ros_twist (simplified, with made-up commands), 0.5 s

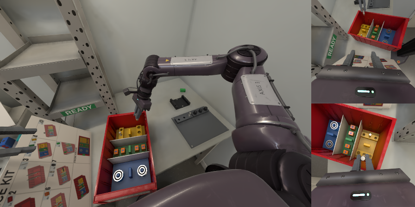R 496 -87 194, -6 39 -92, 99 13 -1, 13. L 423 259 335, 22 -60 -77, -97 -7 -23, 50. Base. Head -24 45. Camera 130 -33 644, 64 -29 -71, -41 -91 0

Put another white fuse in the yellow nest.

right_twist: {linear: {x: 0.011, y: 0.209, z: -0.070}, angular: {x: 0.00, y: 0.01, z: 1.29}}
right_gripper: {position: 0.000}
left_twist: {linear: {x: 0.000, y: 0.002, z: -0.001}, angular: {x: 0.00, y: 0.00, z: 0.00}}
left_gripper: {position: 0.050}
cmd_vel: {linear: {x: 0.000, y: 0.000}, angular: {z: 0.000}}
head: {pan: 0.00, tilt: 0.00}
